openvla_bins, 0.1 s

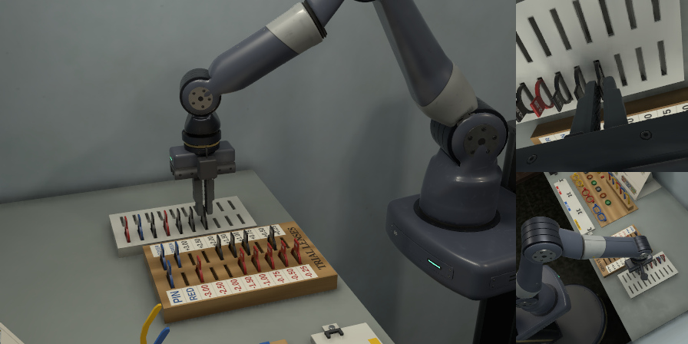R -101 66 1192, 0 91 41, 95 -12 29, 7. Camera 609, 0 -91 -41

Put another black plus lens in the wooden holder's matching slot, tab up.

128 128 128 128 128 128 0
